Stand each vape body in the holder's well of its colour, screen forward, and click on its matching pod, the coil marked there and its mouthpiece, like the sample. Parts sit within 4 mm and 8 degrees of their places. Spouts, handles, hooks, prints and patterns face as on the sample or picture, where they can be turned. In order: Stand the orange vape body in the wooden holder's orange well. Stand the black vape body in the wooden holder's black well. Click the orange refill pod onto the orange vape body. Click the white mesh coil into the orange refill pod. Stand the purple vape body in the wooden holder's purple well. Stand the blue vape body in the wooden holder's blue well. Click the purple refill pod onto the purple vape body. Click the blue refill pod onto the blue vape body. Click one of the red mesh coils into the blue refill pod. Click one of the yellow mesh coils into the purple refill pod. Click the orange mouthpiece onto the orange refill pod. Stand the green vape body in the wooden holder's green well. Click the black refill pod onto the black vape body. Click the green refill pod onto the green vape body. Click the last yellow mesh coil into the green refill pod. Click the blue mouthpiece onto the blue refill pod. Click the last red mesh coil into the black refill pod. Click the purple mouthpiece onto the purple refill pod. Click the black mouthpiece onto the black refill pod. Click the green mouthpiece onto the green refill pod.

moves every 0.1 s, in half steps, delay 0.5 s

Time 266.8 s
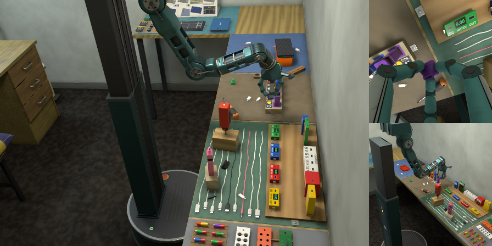C538 R575748611500600499408500460025t500479652i516509651m481511652e493705608

R506504511502502500500i498497499m505494497
R501502504i498497499m505493497
Rt500506497i498497499m505493497
Ri498497499m505493497
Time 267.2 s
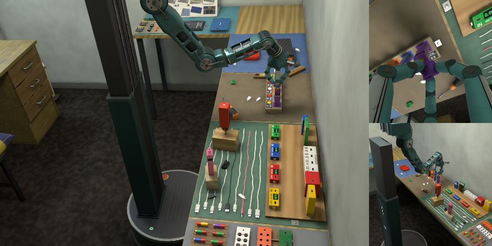C538 R585744628500600500406500466025t500479652i516509651m481511652e503700616

R500502500i498497499m505493497
R500510500504502497500i498497499m505493498
R500518498507502494500i498497499m505493498
R498526498507502496500i498497499m505493498
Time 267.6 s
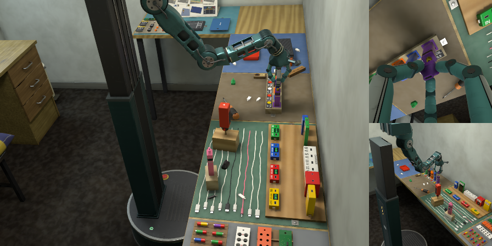C538 R586745631500600500405500468025t500479652i516509651m481511652e505699618

R500526498i498497499m505493497
R500526500i498497499m505493497
R500522500i498497499m505493497
R500522502i498497499m505493497
